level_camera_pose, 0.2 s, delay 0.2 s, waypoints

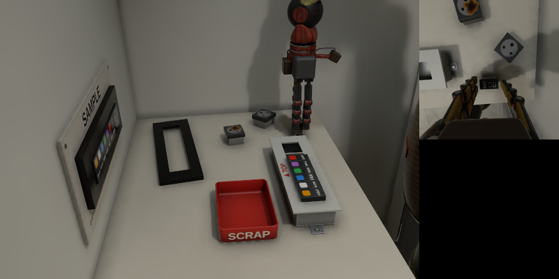R 211 499 969, 0 100 0, 1 0 100, 60. Camera 544, -3 50 87, 100 5 0
R553625492500600500501500600060

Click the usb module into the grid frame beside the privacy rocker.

R553625492499600500501500600032
